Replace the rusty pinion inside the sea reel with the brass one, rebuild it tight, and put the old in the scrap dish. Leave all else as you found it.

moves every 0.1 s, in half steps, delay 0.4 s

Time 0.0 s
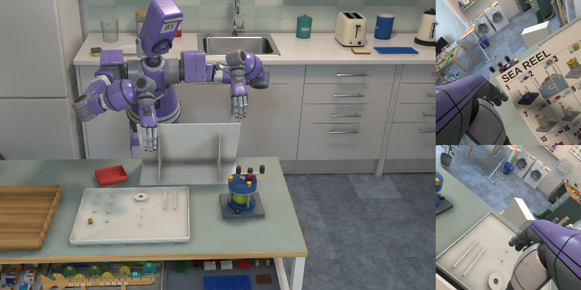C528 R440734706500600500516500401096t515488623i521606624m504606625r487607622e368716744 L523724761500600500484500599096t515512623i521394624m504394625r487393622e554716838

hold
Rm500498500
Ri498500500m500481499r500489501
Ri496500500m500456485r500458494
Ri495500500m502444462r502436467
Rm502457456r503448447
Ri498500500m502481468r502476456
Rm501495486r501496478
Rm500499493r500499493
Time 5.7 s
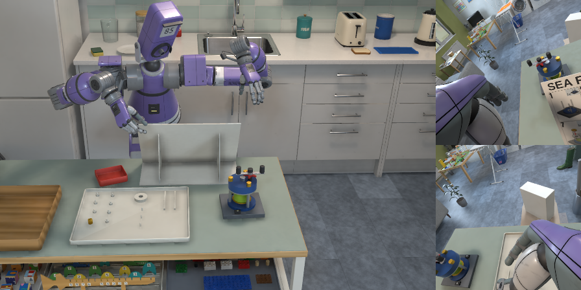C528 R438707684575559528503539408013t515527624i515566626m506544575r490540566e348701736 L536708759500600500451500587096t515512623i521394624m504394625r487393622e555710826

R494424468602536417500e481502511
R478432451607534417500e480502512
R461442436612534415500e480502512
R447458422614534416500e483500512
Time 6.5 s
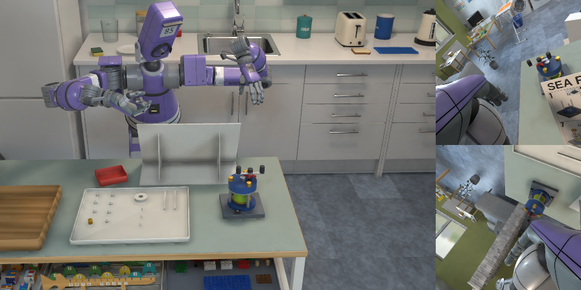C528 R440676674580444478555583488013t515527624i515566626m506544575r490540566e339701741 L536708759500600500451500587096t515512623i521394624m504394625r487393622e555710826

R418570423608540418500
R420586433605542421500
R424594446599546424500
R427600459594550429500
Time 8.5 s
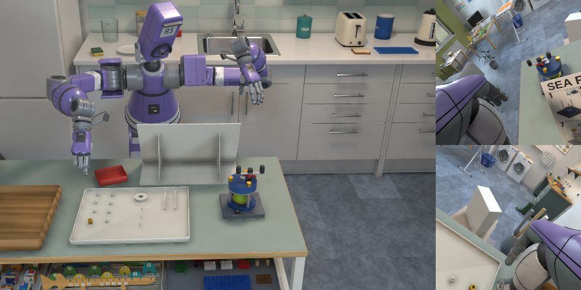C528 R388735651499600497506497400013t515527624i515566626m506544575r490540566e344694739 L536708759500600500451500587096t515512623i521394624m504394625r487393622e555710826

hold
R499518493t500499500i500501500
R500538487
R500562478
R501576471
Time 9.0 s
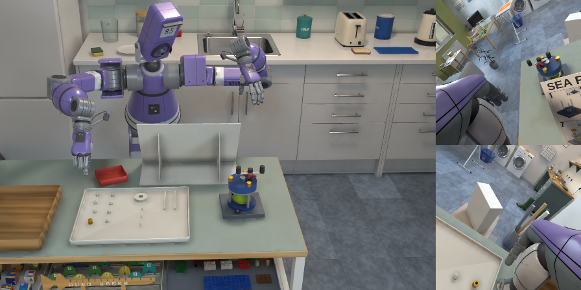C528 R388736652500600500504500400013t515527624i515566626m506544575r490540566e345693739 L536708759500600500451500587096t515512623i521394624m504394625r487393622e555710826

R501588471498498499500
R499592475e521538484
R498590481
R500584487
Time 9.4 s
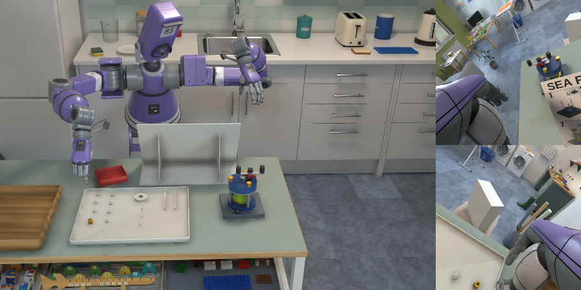C528 R388745649500600500503500400014t515526624i515567626m506544575r490540566e346696737 L536708759500600500451500587096t515512623i521394624m504394625r487393622e555710826

R501568494
R502548496
R499524497
R500508500
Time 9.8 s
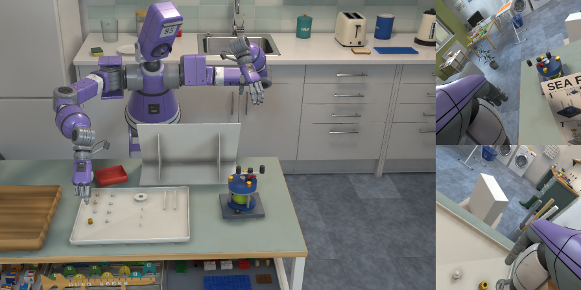C528 R388763644500600500504500400014t515526624i515567626m506544575r490540566e351704735 L536708759500600500451500587096t515512623i521394624m504394625r487393622e555710826

hold
hold
R500516500
R498534499
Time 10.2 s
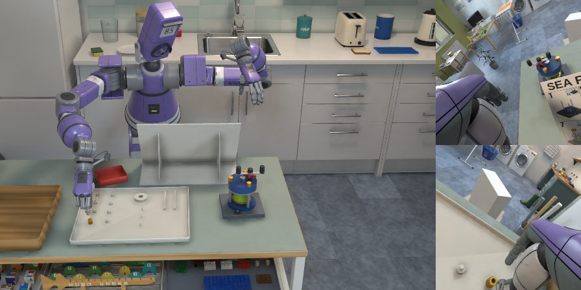C528 R388772643500600499504499400014t515526624i515567626m506544575r490540566e353710734 L536708759500600500451500587096t515512623i521394624m504394625r487393622e555710826

R499548502502500501500
R500548500
R500544500
R498528499
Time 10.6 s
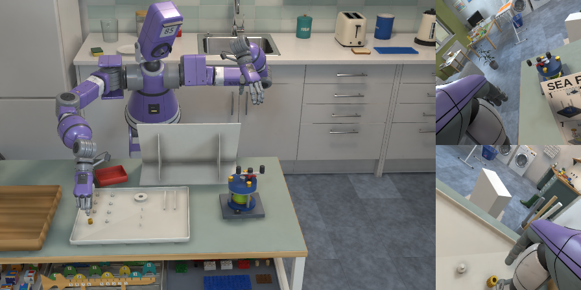C528 R388773643500600499504499400014t515526624i515567626m506544575r490540566e353711734 L536708759500600500451500587096t515512623i521394624m504394625r487393622e555710826

R500516500
hold
hold
hold
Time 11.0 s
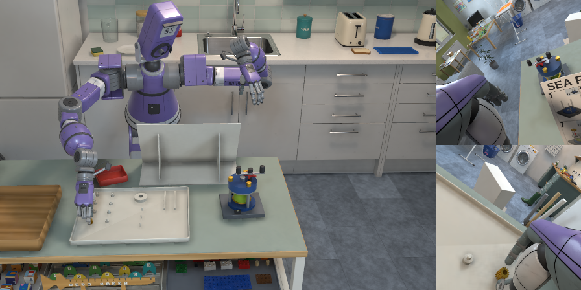C528 R388783644500600500504500400014t515526624i515567626m506544575r490540566e355716733 L536708759500600500451500587096t515512623i521394624m504394625r487393622e555710826

Rt500505500i500494500
hold
Ri500494500
Rt500504500i501493500
Rt500503500i501494500
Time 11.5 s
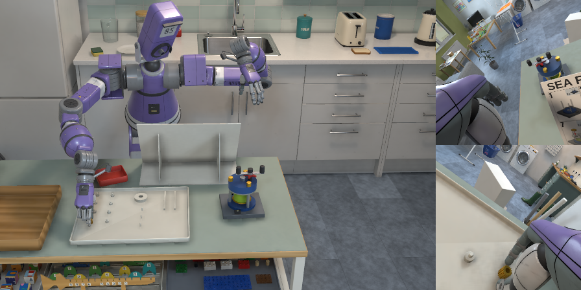C528 R388784644500600500504500400014t515526624i515567626m506544575r490540566e355717733 L536708759500600500451500587096t515512623i521394624m504394625r487393622e555710826

Rt500504500i501493499
Rt500502499i500496498
Rt501508498i501492497m500500498r500500498
Rt501513496i502488496m500500497r500500497
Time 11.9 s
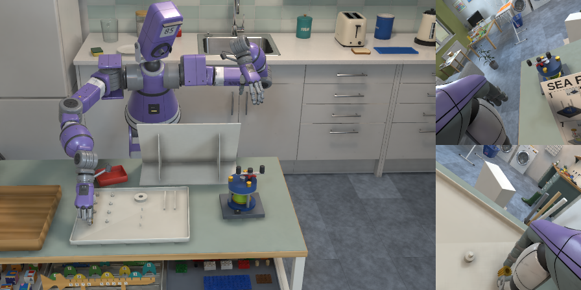C528 R388784644500600500504500400006t515531624i515560626m506544575r490540566e355717733 L536708759500600500451500587096t515512623i521394624m504394625r487393622e555710826

Rt502514496i502488496
Rt502514496i502487496m500500497r500500497
Rm500500497r500500497
Ri502487495m500500497
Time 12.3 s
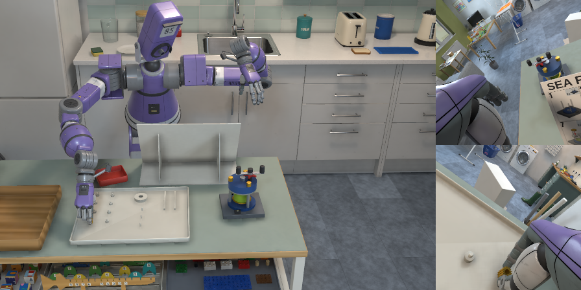C528 R388784644500600500504500400003t515532624i516557625m506544574r490540565e355717733 L536708759500600500451500587096t515512623i521394624m504394625r487393622e555710826

Rm500500497r500500497
hold
R500490500t502513496m500500497r500501497
R500476500
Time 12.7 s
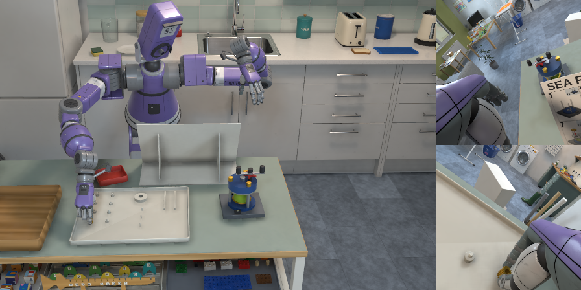C528 R388784644500600500504500400002t515533624i516556626m506544570r490540561e355717733 L536708759500600500451500587096t515512623i521394624m504394625r487393622e555710826

R500456500m500500497r500501498e491472500
R499442502e488464501
R496426509500498500500i502488496m500500497r500501498e477458506
R491410518500496500500
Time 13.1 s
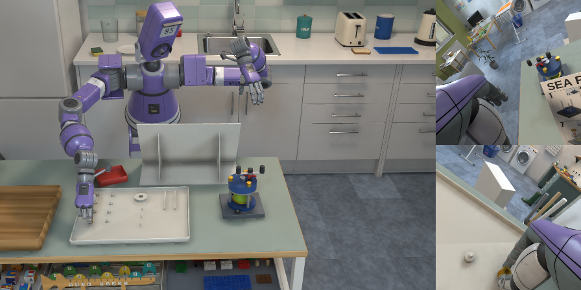C528 R388784644500600500504500400002t515533624i516556625m506544567r490541559e355717733 L536708759500600500451500587096t515512623i521394624m504394625r487393622e555710826

R480406535500494500500
R471412553501494498500
R462428571501494498500
R456444583500494500500e417472559
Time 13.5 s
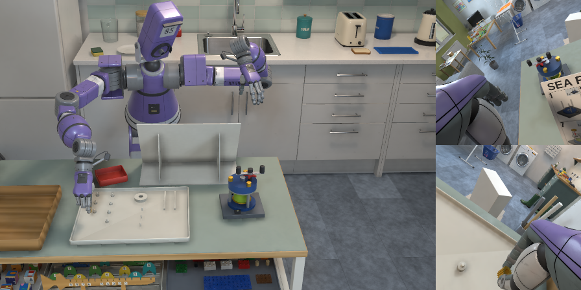C528 R388772644500600500505500400003t515533624i516556626m506544564r490542557e352710734 L536708759500600500451500587096t515512623i521394624m504394625r487393622e555710826

R452460590502494501500e418482566
R452466592503494499500e426490572
R450468596503494499500
R450468596503494499500
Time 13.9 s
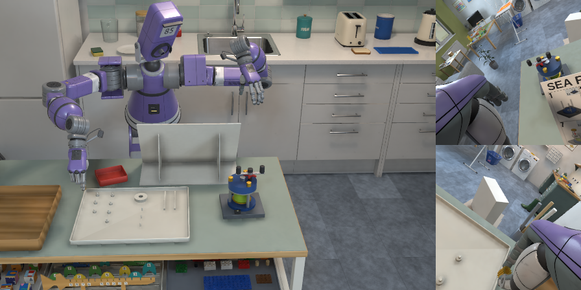C528 R381753657500600499509499400002t515533624i516556626m507544563r490542556e338702742 L536708759500600500451500587096t515512623i521394624m504394625r487393622e555710826

R450468596502494501500t503513496m500501500r500501500
R451468594502494501500
R450468596
R452468595503496499500
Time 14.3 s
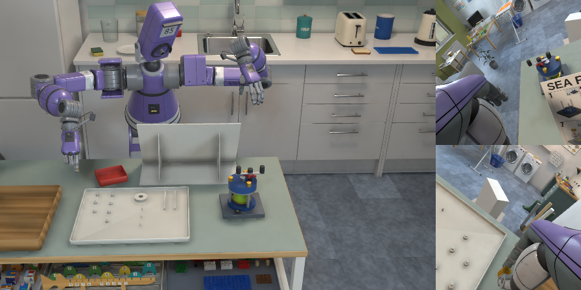C528 R371745676500600499514499401002t515533624i516556626m507544563r490542556e322699757 L536708759500600500451500587096t515512623i521394624m504394625r487393622e555710826

R451470594503494499500
R450468596503494499500
R452468592503494499500
R452468592502494501500e488536586
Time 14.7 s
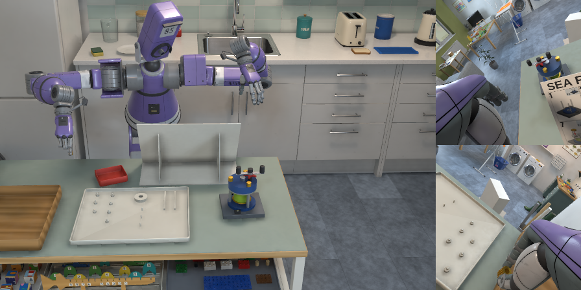C528 R361739695500600499517499401003t515533624i516557626m507545563r490543556e310702775 L536708759500600500451500587096t515512623i521394624m504394625r487393622e555710826

R459474578e495538569
R467480562503496499500
R481488538
R492496516
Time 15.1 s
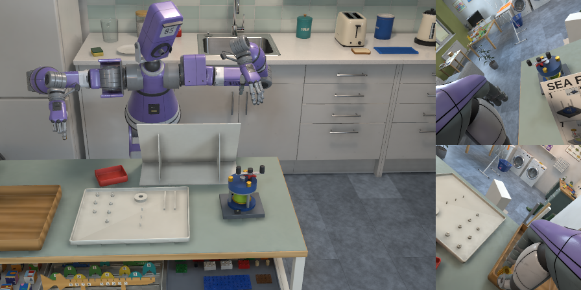C528 R351732715500600499521499402003t515533624i516557626m507545563r490543556e305707794 L536708759500600500451500587096t515512623i521394624m504394625r487393622e555710826

hold
hold
hold
R497496501e498484508 L500494500e499494502
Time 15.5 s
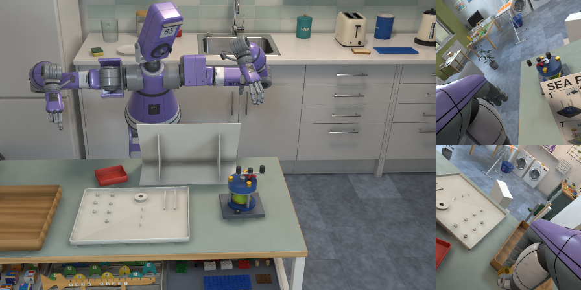C528 R345728726500600500523500403003t515533624i516557626m507545563r490543556e304713806 L536708759500600500451500587096t515512623i521394624m504394625r487393622e555710826

R499482502e498450521 L499480502e501480503
R500462500497500501500e499416529 L499462502498500499500e499462506
R500450500e499398529 L501450503e500448509
R500442500e502400523 L502442501e499436515
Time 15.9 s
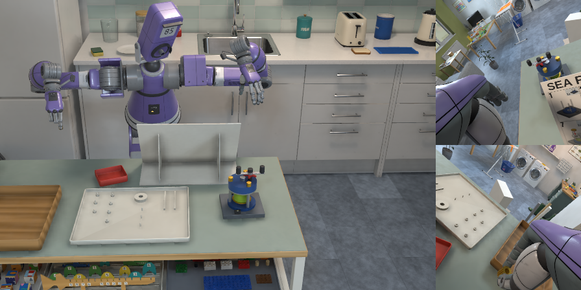C528 R345728726500600500523500403003t515533624i516557626m507545563r490543556e304713806 L536708759500600500451500587096t515512623i521394624m504394625r487393622e555710826

R500450500e502416514 L500450500e499440515
R500458500e502422514 L498458499e498446513
R500466500e504414518 L499466497e499458506
R501484498e505420516 L501484498502500501500e499478502
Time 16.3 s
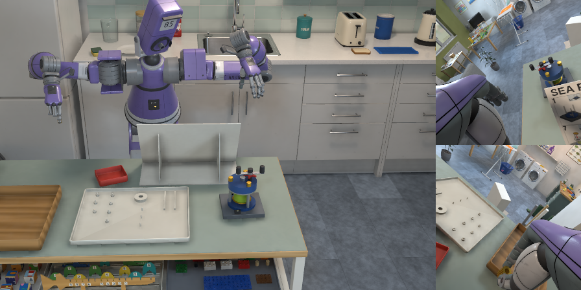C528 R345719726500600499523499403003t515533624i516557626m507545563r490543556e304699810 L536699759500600499451501587096t515512623i521394624m504394625r487393622e555703828

R501500498503500499500e504452509 L501498498
hold
hold
hold
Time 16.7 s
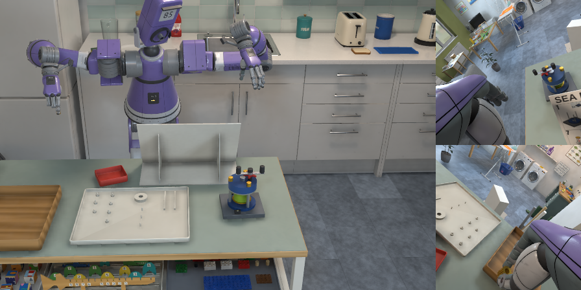C528 R345711726500600499523499403003t515533624i516557626m507545563r490543556e304681814 L536691759500600499451501587096t515512623i521394624m504394625r487393622e555691830

hold
L500500500
B500502500
B500505500
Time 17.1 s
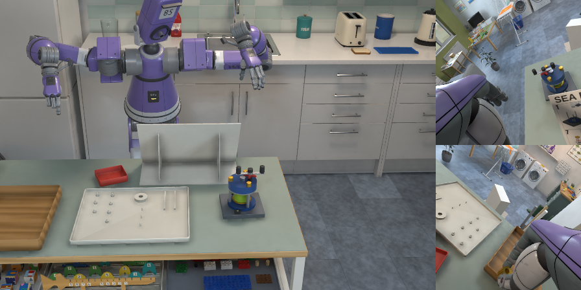C528 R345711726500600500523500403003t515533624i516557626m507545563r490543556e305675815 L536691759500600500451500587096t515512623i521394624m504394625r487393622e555690830

B500508500
B499511499
B499513499
B500516499
B500518499
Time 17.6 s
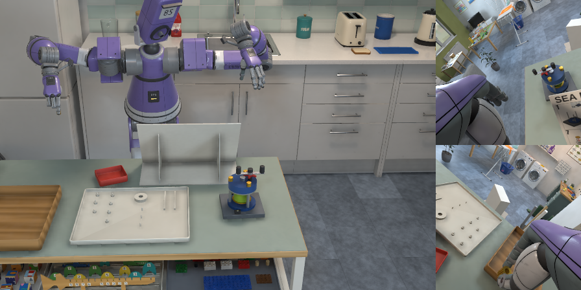C528 R346712726500600500523500403003t515533624i516557626m507545563r490543556e306675815 L536691759500600500451500587096t515512623i521394624m504394625r487393622e555690830

B500520499
B499522499
B499525499
B499527498
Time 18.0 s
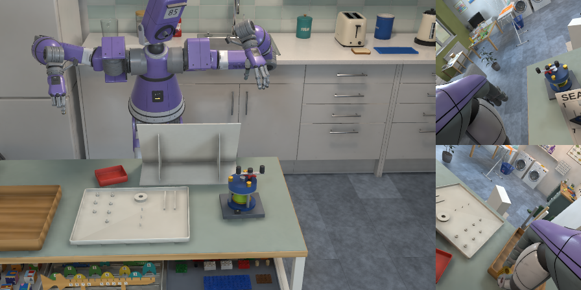C528 R351711727500600500523500403003t515533624i516557626m507545563r490543556e311675816 L541691760500600500452500587096t515512623i521394624m504394625r487393622e561690831

B500529498
B500531498
B499532499
B499534499
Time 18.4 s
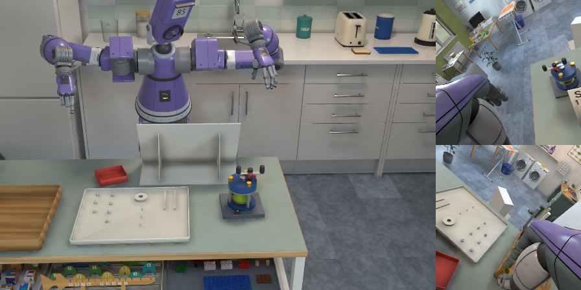C528 R359712729500600500523500403003t515533624i516557626m507545563r490543556e320675818 L550691761500600500452500588096t515512623i521394624m504394625r487393622e570690832

B499535498
B499537498
B499538498
B499539498
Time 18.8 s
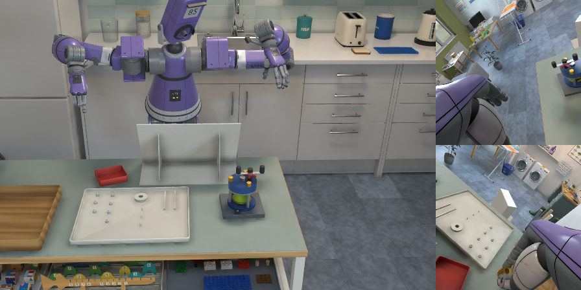C528 R371712731500600500522500402003t515533624i516557626m507545563r490543556e332675821 L562691762500600500452500588096t515512623i521394624m504394625r487393622e582690834

B499541497
B499542498
B499542498
B499542498
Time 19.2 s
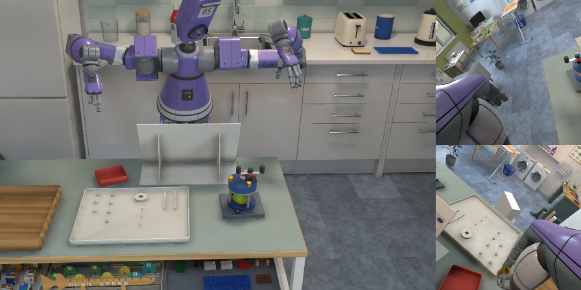C528 R384712734500600500522500402003t515533624i516557626m507545563r490543556e347675824 L575691764500600500453500588096t515512623i521394624m504394625r487393622e597690836

B499542497
B499541498
B499542498
B499541498
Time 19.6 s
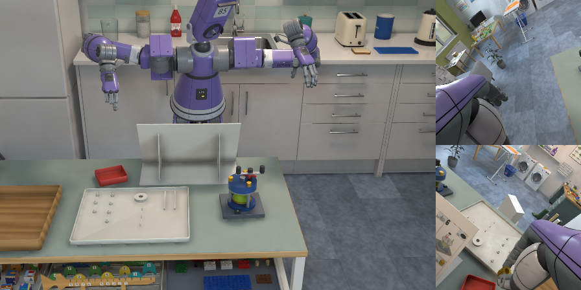C528 R402711738500600500521500402003t515533624i516557626m507545563r490543556e363675828 L593691767500600500453500588096t515512623i521394624m504394625r487393622e613690838

B499542497
B499541498
B500540498
B500539498
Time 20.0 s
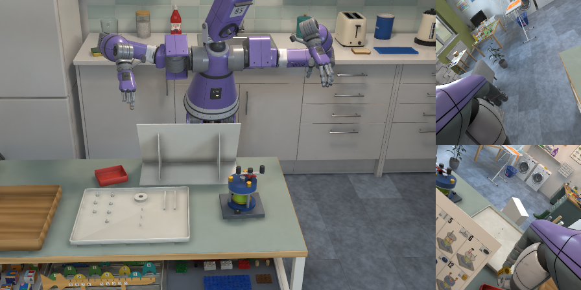C528 R418711741500600500520500402003t515533624i516557626m507545563r490543556e380675831 L610691769500600500454500589096t515512623i521394624m504394625r487393622e631690840

B499538498
B499537498
B499536498
B499534498
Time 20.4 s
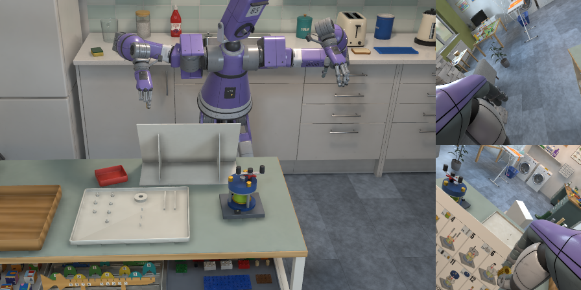C528 R435711745500600500520500402003t515533624i516557626m507545563r490543556e397675835 L626691771500600500454500589096t515512623i521394624m504394625r487393622e648690842

B499533498
B499531498
B499529499
B500527499
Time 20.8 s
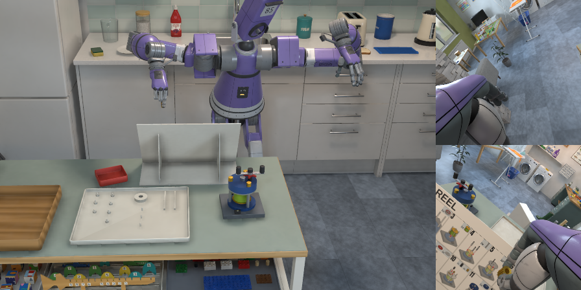C528 R448711747500600500519500402003t515533624i516557626m507545563r490543556e413675838 L639691772500600500455500589096t515512623i521394624m504394625r487393622e663690843

B500525499
B500523499
B499521499
B499519499
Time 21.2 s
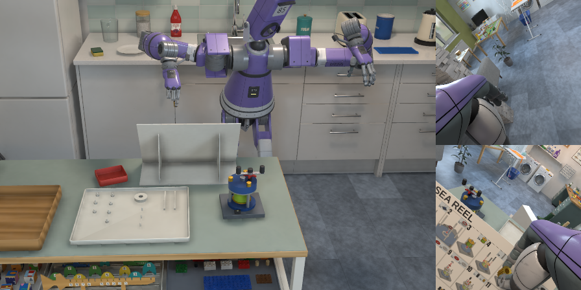C528 R460711749500600500519500402003t515533624i516557626m507545563r490543556e425675840 L652691774500600500455500590096t515512623i521394624m504394625r487393622e676690844

B499516499
B500513499
B500511499
B500509499
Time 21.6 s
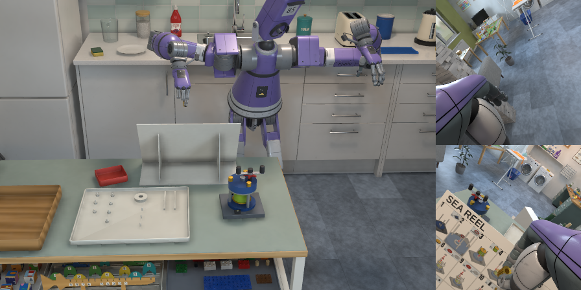C528 R471711751500600500518500402003t515533624i516557626m507545563r490543556e435675842 L663691775500600500456500590096t515512623i521394624m504394625r487393622e686690845

B500506500
hold
B500501499
B500502496
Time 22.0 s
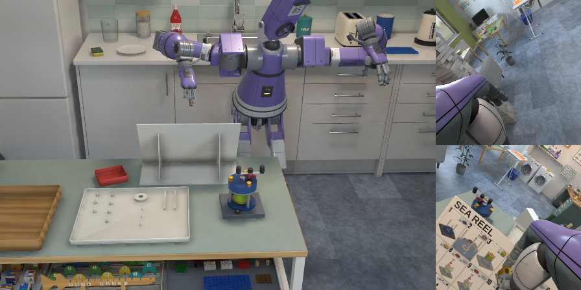C528 R477711752500600500518500402003t515533624i516557626m507545563r490543556e441675843 L669691775500600500456500590096t515512623i521394624m504394625r487393622e691690846

B500505492
B501508487
B501511482
B501514478
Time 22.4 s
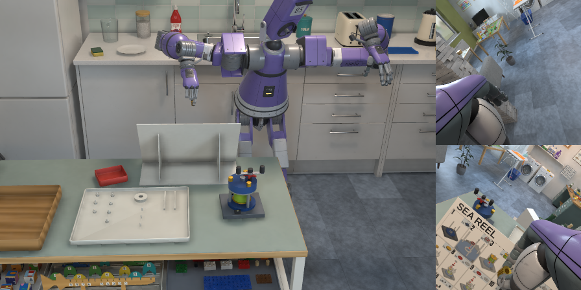C528 R479711752500600500518500402003t515533624i516557626m507545563r490543556e443675843 L671691775500600500456500590096t515512623i521394624m504394625r487393622e693690846

B502517474
B502519469
B503521465
B503524461
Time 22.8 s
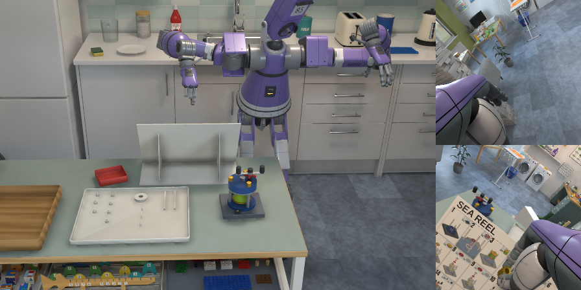C528 R478711755500600500515500401003t515533624i516557626m507545563r490543556e445675847 L671691772500600500459500591096t515512623i521394624m504394625r487393622e696690841

B503527457
B503528454
B504530450
B505532448
